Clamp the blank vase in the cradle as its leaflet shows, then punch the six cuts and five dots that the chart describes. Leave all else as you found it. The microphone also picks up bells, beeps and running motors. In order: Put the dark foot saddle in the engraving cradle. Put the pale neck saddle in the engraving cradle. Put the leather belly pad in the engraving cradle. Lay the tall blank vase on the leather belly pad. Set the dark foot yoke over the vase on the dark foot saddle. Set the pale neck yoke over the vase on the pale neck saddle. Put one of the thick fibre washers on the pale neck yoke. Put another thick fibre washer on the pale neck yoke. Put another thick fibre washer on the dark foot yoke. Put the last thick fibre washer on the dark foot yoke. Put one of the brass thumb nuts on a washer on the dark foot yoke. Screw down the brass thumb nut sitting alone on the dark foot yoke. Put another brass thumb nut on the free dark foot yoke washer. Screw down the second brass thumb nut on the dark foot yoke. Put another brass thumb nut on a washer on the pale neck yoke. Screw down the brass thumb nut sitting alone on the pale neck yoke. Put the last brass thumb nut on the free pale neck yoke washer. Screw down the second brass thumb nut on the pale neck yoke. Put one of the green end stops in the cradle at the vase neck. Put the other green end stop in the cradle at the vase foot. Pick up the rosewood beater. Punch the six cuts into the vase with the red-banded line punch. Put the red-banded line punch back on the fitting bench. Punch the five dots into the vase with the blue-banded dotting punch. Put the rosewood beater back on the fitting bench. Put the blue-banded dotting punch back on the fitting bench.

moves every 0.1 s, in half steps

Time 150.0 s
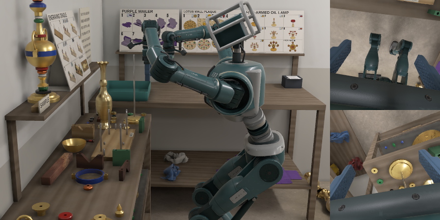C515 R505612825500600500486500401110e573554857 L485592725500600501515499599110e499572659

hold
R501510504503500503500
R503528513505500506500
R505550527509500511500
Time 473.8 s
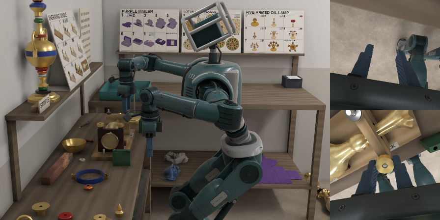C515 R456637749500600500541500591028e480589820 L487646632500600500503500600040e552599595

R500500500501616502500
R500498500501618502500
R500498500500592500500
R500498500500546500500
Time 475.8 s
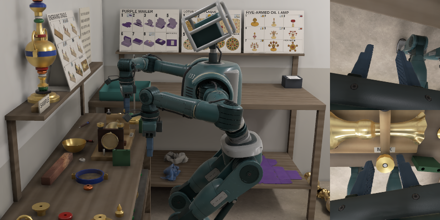C515 R456637749500600501470499595040e479591819 L487646632500600500503500600040e552599595

R500500503502384499500
R500500500500384500500
R500500500499384498500
R498500501499382498500
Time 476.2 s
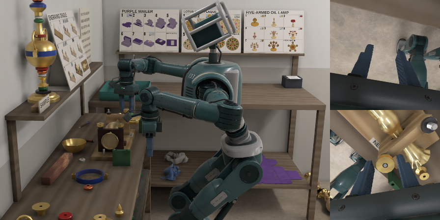C515 R456637749500600501409500541040e479593819 L487646632500600500503500600040e552599595

R498500501499386498500e500502500
R500500500499386498500
R499500498502384499500
R499500498502384499500
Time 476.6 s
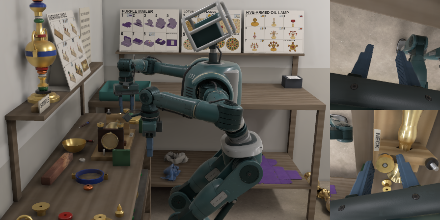C515 R455637749500600501408500461040e479594819 L487646632500600500503500600040e552599595

R500500500499384498500
R500500500499382498500
R498500501499382498500
R499500498502384499500
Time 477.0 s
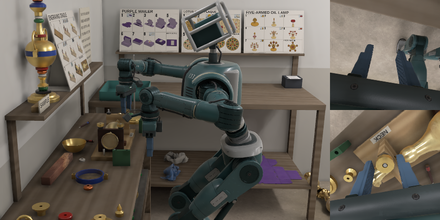C515 R455637749500600501467501405040e479596819 L487646632500600500503500600040e552599595

R500500500502386499500
R502502499499408498500
R500502500499452498500
hold
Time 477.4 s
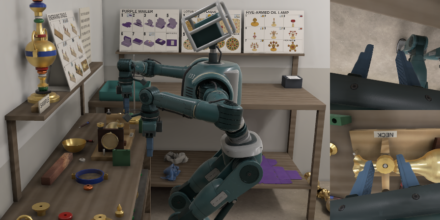C515 R455637749500600501519501402040e479597819 L487646632500600500503500600040e552599595

hold
R500498500500502500461
hold
hold
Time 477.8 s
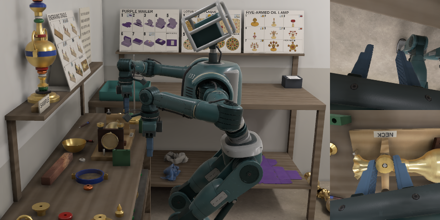C515 R455637749500600501519501402028e478597819 L487646632500600500503500600040e552599595

hold
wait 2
R500500500501524502500
R500500500501568502500
R500500500501602502500e501488502
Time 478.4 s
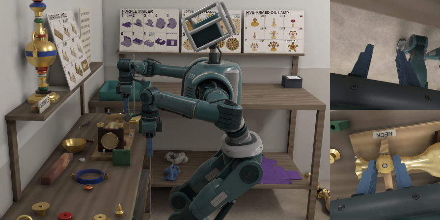C515 R455637749500600501498501400028e478597819 L487646632500600500503500600040e552599595

R501500502501616502500
R501500502501616502500
R501500502501616502500
R501500502500618500500
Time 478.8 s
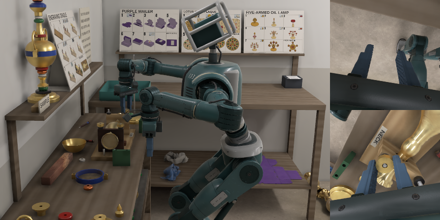C515 R455637749500600501424501434028e479595819 L487646632500600500503500600040e552600595

R500500500501616502500
R501500502500616503500
R501500502500616503500
R501500502500614503500
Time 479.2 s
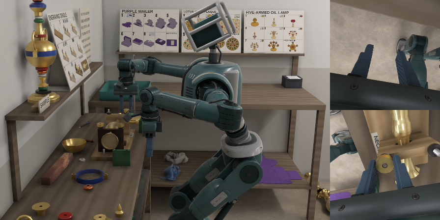C515 R456637749500600501401500512028e479594819 L487646632500600500503500600040e552600595

R500500500501616502500e503484503
R500500500501616502500
R500500500501616502500
R500500500501616502500
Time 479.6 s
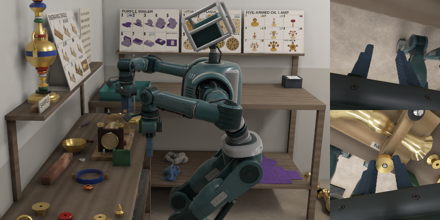C515 R456637749500600500442500582028e479592820 L487646632500600500503500600040e552599595

R500498500501616502500
R500498500501616502500
R500498500503616503500
R500498500503616503500
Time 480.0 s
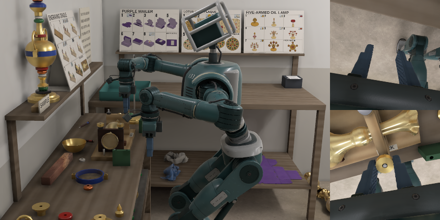C515 R456637749500600500521500598028e480590820 L487646632500600500503500600040e552599595

R500498500501616502500
R500498500500616500500
R500498500501616502500e503482500
R500498500501592502500
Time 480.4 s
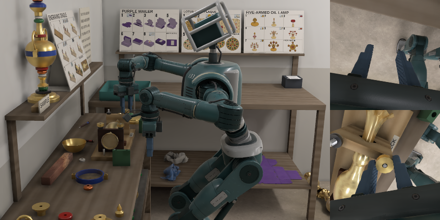C515 R456637749500600501587500550028e480588819 L487646632500600500503500600040e552599595

R500498500500548500500
hold
hold
R500498500500500500515
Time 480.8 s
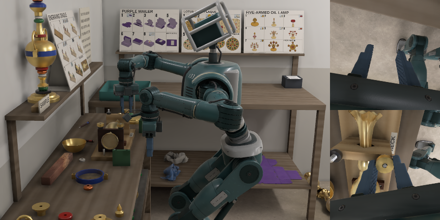C515 R456637749500600501595500531028e480587819 L487646632500600500503500600040e552599595

R500498500500500500512
hold
hold
R500500500500492500500
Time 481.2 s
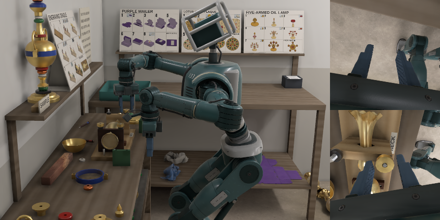C515 R456637749500600501595500531040e480587819 L487646632500600500503500600040e552599595

R500500500500456500500
R501502502500416500500
R500502500500394497500
R500500500500390497500
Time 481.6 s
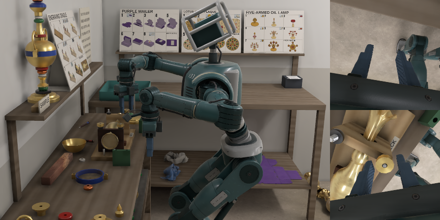C515 R456637749500600501569499573040e480589819 L487646632500600500503500600040e552599595

R500500500499388498500
R501500502499390498500
R501500502500388500500
R500500500500394500500
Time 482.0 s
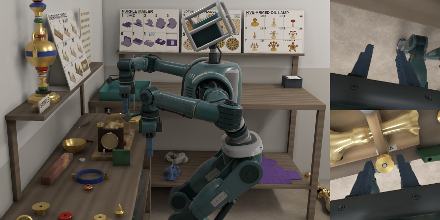C515 R456637749500600501496499600040e479591819 L487646632500600500503500600040e552599595

R500500500500432500500
R500500500500474500500
R500500500500496500500
R500500500500500500460
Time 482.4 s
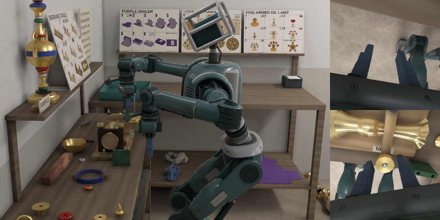C515 R456637749500600501466499594040e479592819 L487646632500600500503500600040e552599595

hold
hold
hold
R500500500500508500500
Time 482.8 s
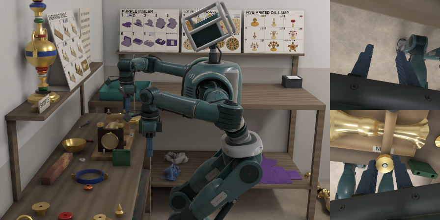C515 R456637749500600501467499594028e479592819 L487646632500600500503500600040e552599595

R500500500500544500500
R500500500500584500500
R500500500500606500500e502486499
R500500500501612502500
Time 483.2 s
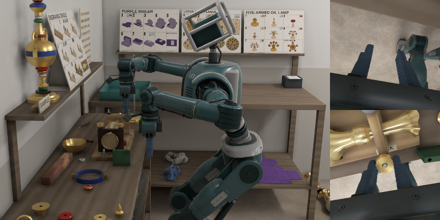C515 R456637749500600501515499599028e479591819 L487646632500600500503500600040e552599595

R500500500501614502500
R500500500500496500500
hold
hold
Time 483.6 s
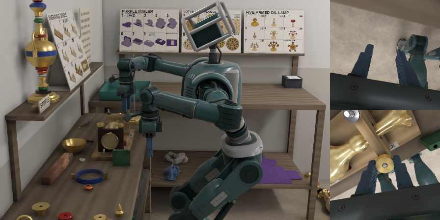C515 R456637749500600501533499595028e479590819 L487646632500600500503500600040e552599595

hold
hold
R500500500500514500500
R500500500500528500500
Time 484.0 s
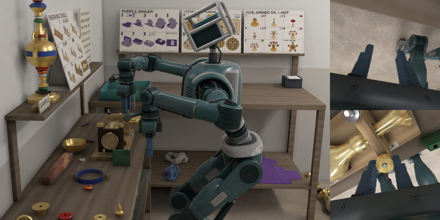C515 R456637749500600501537499593028e479590819 L487646632500600500503500600040e552599595

R500500500500538500500
R500500500500536500515
R500500500500524500511
hold
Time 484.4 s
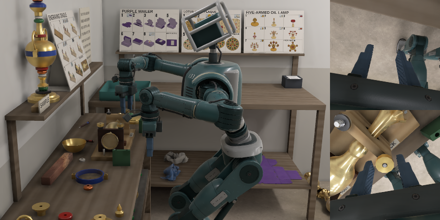C515 R456637749500600500555499583040e480590820 L487646632500600500503500600040e552599595

hold
R500496500
R500480500
R502462506500500500505
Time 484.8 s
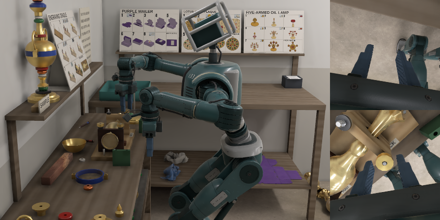C515 R456634749500600500555499583040e480589819 L487646632500600500503500600040e552599595

R519464534
R538478565
R550492586
R557500594
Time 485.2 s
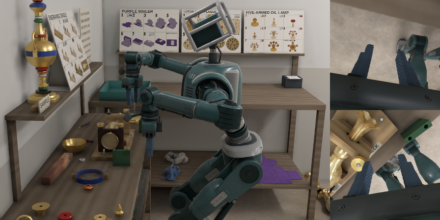C515 R464630763500600500556500583045e486587830 L487646632500600501503499600040e552599595

R559504597502502499500
R561506598502504499500
R559506599502506499500
R559506599500506500500e605510576
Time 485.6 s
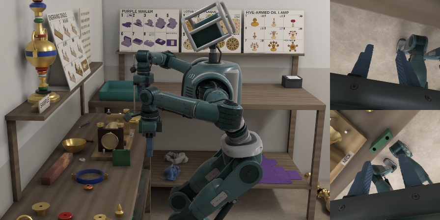C515 R476631783500600501558500581045e503591848 L487646632500600501503499600040e552599595

R561506601500508500500
R559506599499510498500
R558506601500512497500
R555508601502514499500
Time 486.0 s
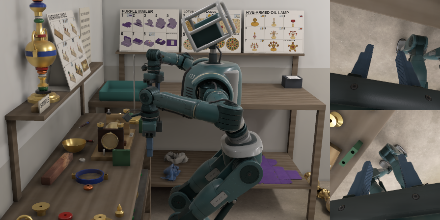C515 R488632804500600500564500577045e528595862 L487646632500600501503499600040e552600595

R543512605502514499500
R526520610500514500500
R498530608500510500500
R476536600502508499500
